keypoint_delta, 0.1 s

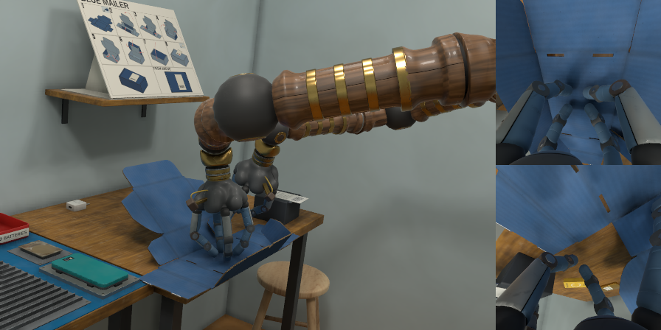R 41 455 1461, -17 92 36, -88 -30 36, 10, tips 0 -14 179, 145 1 158, 0 15 179, -139 0 161. L -4 487 1223, 18 98 -4, -96 17 -22, 36, tips 0 25 175, 29 0 179, 1 -30 179, -28 3 177. Base. Camera 1309, 2 21 98, 99 -11 0

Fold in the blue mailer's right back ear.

R507495504494500501494500499i496507502r498500498 L497509498480504493526494505t500526508i501500500m500499500r488508502
